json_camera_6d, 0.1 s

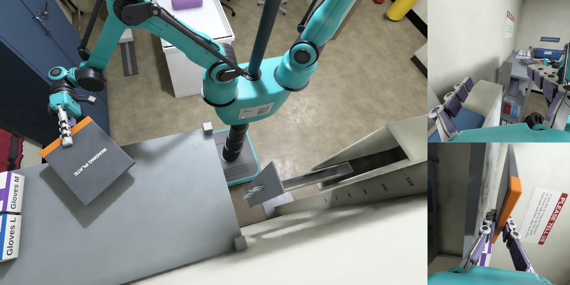R -442 -4 613, 36 86 -36, 3 -39 -92, 13. L 547 -126 429, -82 54 -18, -55 -83 6, 116. Camera 626, 3 -39 -92
{"right": {"position": [-0.442, -0.004, 0.613], "rotation": [0.934, -0.319, 0.162, 0.026, -0.392, -0.920], "gripper": 0.013}, "left": {"position": [0.547, -0.126, 0.429], "rotation": [0.116, -0.144, -0.983, -0.554, -0.831, 0.056], "gripper": 0.116}}

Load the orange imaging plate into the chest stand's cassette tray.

{"right": {"position": [-0.434, -0.001, 0.602], "rotation": [0.938, -0.306, 0.162, 0.040, -0.369, -0.929], "gripper": 0.001}, "left": {"position": [0.547, -0.127, 0.429], "rotation": [0.117, -0.145, -0.982, -0.553, -0.831, 0.057], "gripper": 0.116}}
